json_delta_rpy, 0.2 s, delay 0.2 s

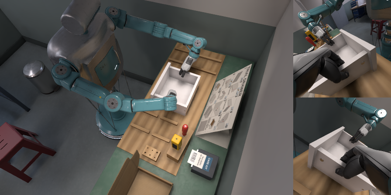R 548 -16 113, -23 0 -97, -1 100 0, 13, tips 16 34 124, 21 61 125, 5 61 126. L 546 217 113, -23 0 -97, -1 100 0, 13, tips 16 -31 123, 22 -58 127, 3 -58 125. Base. Camera 814 -566 1172, -32 42 -85, 88 46 -11

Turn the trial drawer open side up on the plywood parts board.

{"right": {"grip": 0.36, "thumb": {"thumb_x": -0.6, "thumb_y": -8.4, "thumb_z": 0.4}, "index": {"index_x": 0.0, "index_y": 11.8, "index_z": -0.5}, "middle": {"middle_x": -0.9, "middle_y": 9.0, "middle_z": -0.4}}, "left": {"grip": 0.37, "thumb": {"thumb_x": -0.1, "thumb_y": 7.1, "thumb_z": 0.5}, "index": {"index_x": -0.9, "index_y": -14.1, "index_z": -1.4}, "middle": {"middle_x": 0.5, "middle_y": -11.2, "middle_z": -0.4}}}
